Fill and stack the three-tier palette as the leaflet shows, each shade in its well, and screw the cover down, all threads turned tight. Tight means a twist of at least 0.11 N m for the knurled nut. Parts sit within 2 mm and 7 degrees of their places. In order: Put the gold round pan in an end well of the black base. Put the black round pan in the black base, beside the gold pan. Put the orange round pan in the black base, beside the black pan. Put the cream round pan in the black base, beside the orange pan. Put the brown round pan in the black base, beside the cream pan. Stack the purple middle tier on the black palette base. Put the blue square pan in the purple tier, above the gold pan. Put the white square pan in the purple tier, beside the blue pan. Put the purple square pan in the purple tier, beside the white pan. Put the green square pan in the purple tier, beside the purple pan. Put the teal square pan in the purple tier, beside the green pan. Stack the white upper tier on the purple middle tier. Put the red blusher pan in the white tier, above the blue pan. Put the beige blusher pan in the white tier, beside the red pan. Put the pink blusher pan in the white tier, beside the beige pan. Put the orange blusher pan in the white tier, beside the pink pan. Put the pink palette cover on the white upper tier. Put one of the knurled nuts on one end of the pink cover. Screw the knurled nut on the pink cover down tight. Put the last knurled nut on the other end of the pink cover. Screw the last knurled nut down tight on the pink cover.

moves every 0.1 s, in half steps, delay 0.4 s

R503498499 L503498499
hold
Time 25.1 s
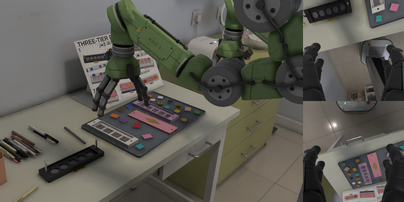C526 R568615527500600500416500446126t518426647i518574647m482574647r482426647e629580490 L483617475500600500584500554126t518574647i518426647m482426647r482574647e546579437

R503500499
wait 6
R504498502
R512500517500506500500
R520502536500514500500
R528504562500522500500
R533506580500528500500
R538510593502532501500
R542516597502532501500
R554522596502532501500e496510536
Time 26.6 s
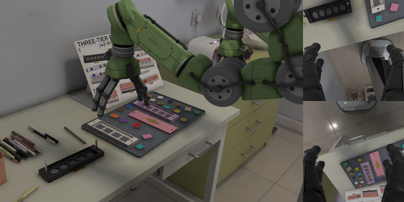C526 R570615530500600500413500450126t518426647i518574647m482574647r482426647e630580491 L483617474500600500584500554126t518574647i518426647m482426647r482574647e546579437

R567526587503532499500e507506528
R582530570503534499500e519510516
R591534552503532499500e526516501
R589534527503528499500e530524488
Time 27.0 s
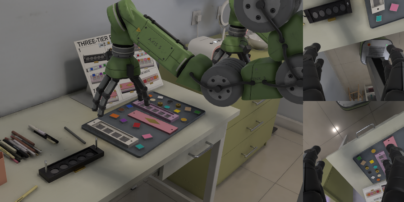C526 R577618549500600499405500470126t518426647i518574647m482574647r482426647e627582498 L483617475500600500584500554126t518574647i518426647m482426647r482574647e546579437

R582530508503524499500
R564524501501518498500
R542518504500512500500
R520510505500506500500
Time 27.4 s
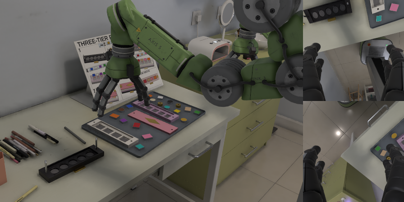C526 R593624564500600499400500493126t518426647i518574647m482574647r482426647e631584501 L483617475500600500584500554126t518574647i518426647m482426647r482574647e546579437

R508504502
hold
hold
hold
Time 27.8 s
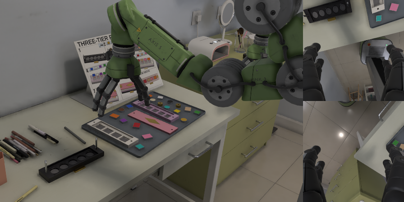C526 R606630566500600500400500507126t518426647i518574647m482574647r482426647e635588498 L483617474500600500584500554126t518574647i518426647m482426647r482574647e546579437

hold
hold
R502498496
hold
hold
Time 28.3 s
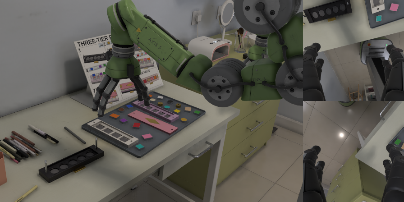C526 R607630566500600500400500508126t518426647i518574647m482574647r482426647e635589498 L483617475500600500584500554126t518574647i518426647m482426647r482574647e546579437

hold
B502498501
B509492502
R502500501 B518483505
B528474508
B536467510
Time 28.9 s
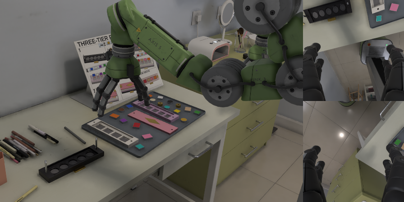C526 R607630566500600500400500508126t518426647i518574647m482574647r482426647e635589498 L483617475500600500584500554126t518574647i518426647m482426647r482574647e546579437

B542462512
B546458513
B549456514
B549455513
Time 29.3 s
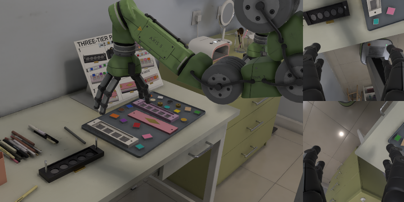C526 R607629573500600501400500507126t518426647i518574647m482574647r482426647e636589507 L484617480500600501584500555126t518574647i518426647m482426647r482574647e547579445

B546458513
B542462512
B536468510
B527474508
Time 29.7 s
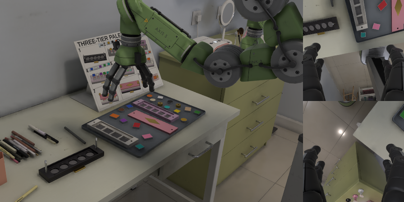C526 R606630600500600500400500503126t518426647i518574647m482574647r482426647e638589533 L487617502500600500582500558126t518574647i518426647m482426647r482574647e551579468

B518483505
B509492503
hold
hold
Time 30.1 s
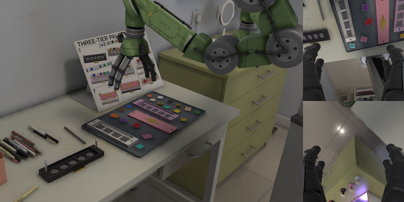C526 R605631626500600499400500499126t518426647i518574647m482574647r482426647e639588561 L489617524500600499579500561126t518574647i518426647m482426647r482574647e555579493

hold
hold
hold
hold
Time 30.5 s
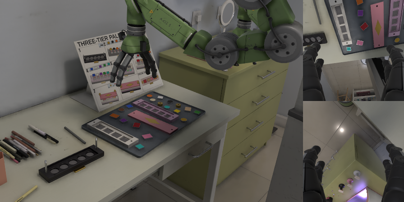C526 R604630630500600500400500498126t518426647i518574647m482574647r482426647e639588564 L490616527500600500579500561126t518574647i518426647m482426647r482574647e555579495

hold
hold
hold
hold
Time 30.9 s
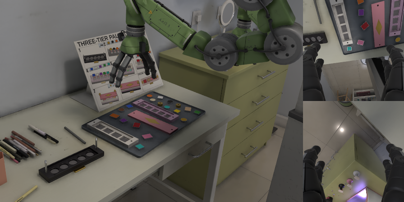C526 R604630630500600500400500498126t518426647i518574647m482574647r482426647e639589564 L489617527500600500579500561126t518574647i518426647m482426647r482574647e555579496

L503500504500508500500t500495500i500505500m500505500r500495500
L504502506500516500500t500490500i500510500m500510500r500490500
L505504509500524500500t500488500i500512500m500512500r500488500
L506506510498530499500t500490500i500511500m500511500r500489500
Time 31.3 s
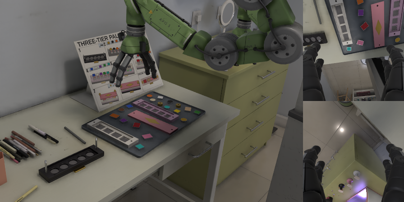C526 R604630630500600500400500498126t518426647i518574647m482574647r482426647e639589564 L489617527500600500579500561126t518574647i518426647m482426647r482574647e555579496

Re500498500 L507508512498534499500t500493500i500511500m500511500r500489500e495516506
L508508515498538499500t500495500i500511500m500511500r500489500
L508508515500538500500t500495500i500511500m500511500r500489500
L508508515500538500500t500494500i500511499m500511499r500489499
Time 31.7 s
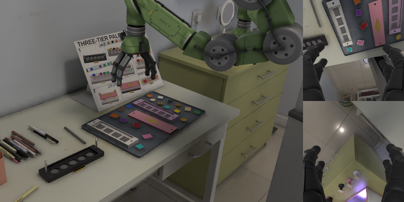C526 R604630630500600500400500498126t518426647i518574647m482574647r482426647e639589564 L490617528500600500585500553112t518564647i518436647m482436647r482564647e555580496

L509508513498538499500t500493500i500504500m500504500r500496500
L507506512498540499500t500492500i500505499m500505499r500495499
L509508513498540499500t500491498
L508508515500538500500t500495500i500515499m500515499r500485499
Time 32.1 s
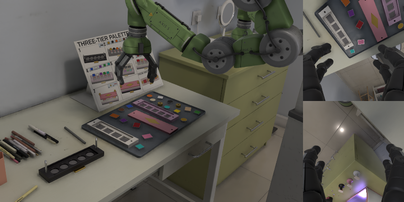C526 R604630630500600500400500498126t518426647i518574647m482574647r482426647e639588564 L491619531500600498596500529091t518556647i518449647m482449647r482551647e554583497

L508508515500538500500t500502500i500501499m500501499r500499499e503504504
L509508513499540502500t500499499e504498502
L509508513499540502500e506500501
L509508513499538502500i500497500m500497500r500503500e504502502
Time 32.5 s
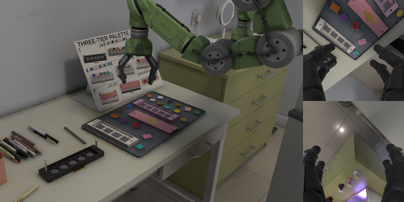C526 R604630630500600500400500498126t518426647i518574647m482574647r482426647e639588564 L493621534500600497600500501074t518546647i518456646m482456646r482544646e554585498

L509506513498538499500e503502504
L509508513498538499500e503502504
L509508513500538500500e504502502
L509508513499538502500e506502501
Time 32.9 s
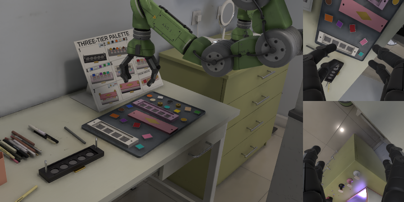C526 R604630630500600500400500498126t518426647i518574647m482574647r482426647e639588564 L494623537499600496596500472069t518544645i518458645m482458645r482542645e555586498

L509506513499540502500e504504500
L510508511499540502500
L510508511499538502500
L511508514500538500500e504504500
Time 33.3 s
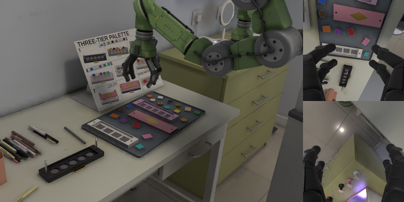C526 R604630630500600500400500498126t518426647i518574647m482574647r482426647e639588564 L496625541497600496583500444070t518543645i518457645m482457645r482543645e556586499

L509508513500538500500e504502500
L510508511499538502500e505502498
L510508511499540502500e505504498
L510506511501540503500e504508500
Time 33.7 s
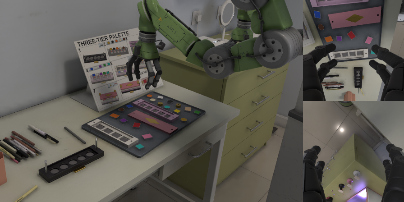C526 R604630630500600500400500498126t518426647i518574647m482574647r482426647e639588564 L498627543495600496566500425070t518543645i518457645m482457645r482543645e557588499

L512506512499538502500
L511504514500538500500
L511498514502538501500
L511498514501538503500
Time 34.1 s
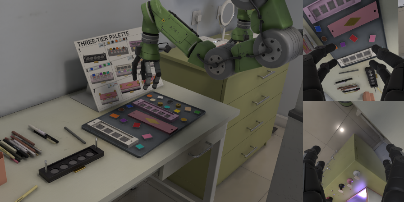C526 R604630630500600500400500498126t518426647i518574647m482574647r482426647e639588564 L499629547493600497539500408070t518543645i518457645m482457645r482543645e558589499

L513496515499540502500
L512496512499540502500
L512496512502538501500
L512498512502538501500
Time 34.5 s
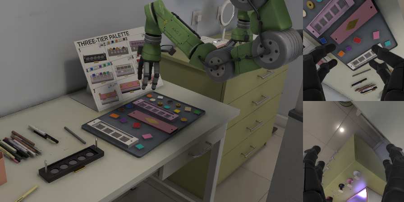C526 R604630630500600500400500498126t518426647i518574647m482574647r482426647e639588564 L501629549492600499515500401070t518543645i518457645m482457645r482543645e559590499

L512498512499538502500
L510500511499538502500
L507508508502540501500
L506514505502540501500
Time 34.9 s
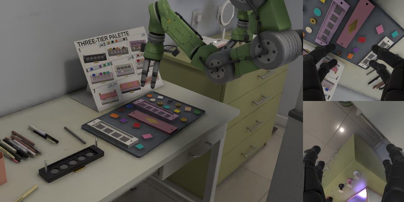C526 R604630630500600500400500498126t518426647i518574647m482574647r482426647e639588564 L504629553491600501487500401070t518543645i518457645m482457645r482543645e559592499

L504516502502538501500
L504516500502538501500
L503516499502534501500
L503514499501530503500
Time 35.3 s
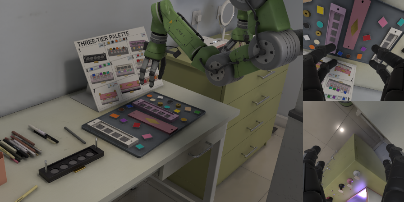C526 R604630630500600500400500498126t518426647i518574647m482574647r482426647e639588564 L506629555490599504459500409070t518543645i518457645m482457645r482543645e560594499

L501510498499522502500
L501506498500516500500
L501504498500508500500
hold
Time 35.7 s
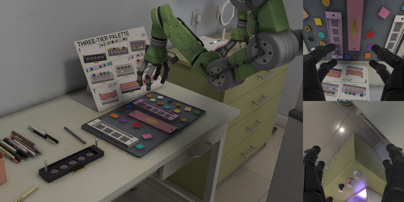C526 R604630630500600500400500498126t518426647i518574647m482574647r482426647e639588564 L506633556491599508434501425070t518543645i518457645m482457645r482543645e561598498

hold
hold
hold
hold
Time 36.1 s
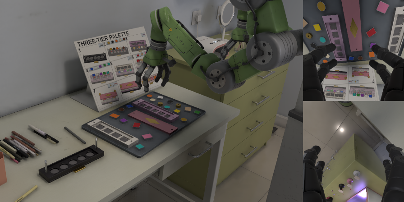C526 R604630630500600500400500498126t518426647i518574647m482574647r482426647e639588564 L506635556492599509427500432070t518543645i518457645m482457645r482543645e561599498

L503498499
hold
L502498496
hold
L501498498
L503500499t500497496i500503496m500503496r500497496e504492495
Re500494500 L514508502502500501500t500493492i500508489m500508489r500492489e511498490
L531516506503500504500t500488487i500512486m500512486r500488486
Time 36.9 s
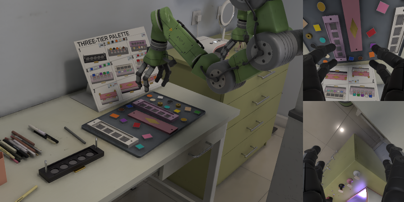C526 R604630630500600500400500498126t518426647i518574647m482574647r482426647e639588564 L506635556492599509427500432070t518543645i518457645m482457645r482543645e561599497

L543524512505500504500t500490490i500511490m500511490r500489490
L551530518506500505500t500493494i500510495m500510495r500490495
L564536515508502506500i500508499m500508499r500492499
L576542507508502506500t500498499
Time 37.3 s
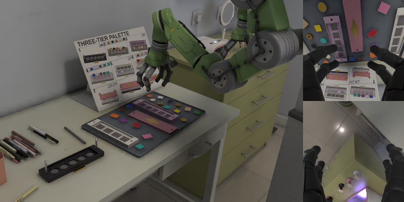C526 R604630630500600500400500498126t518426647i518574647m482574647r482426647e639588564 L508636556491599509427500432057t518537639i518464638m482464638r482536638e562598496

L581544507508500506500t500497500
L579548511508500506500t500504502i500504499m500504499r500496499
L566550511506500505500t500496500i500500499m500500499r500500499
L551550509505500503500i500499500m500499500r500501500
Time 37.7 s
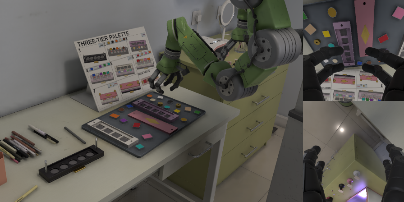C526 R604630630500600500400500498126t518426647i518574647m482574647r482426647e639588564 L522644560486598514427500432035t518528631i518476631m482476631r482524631e569603487

L531542504
L515534501
L504518500
L501506498502500501500
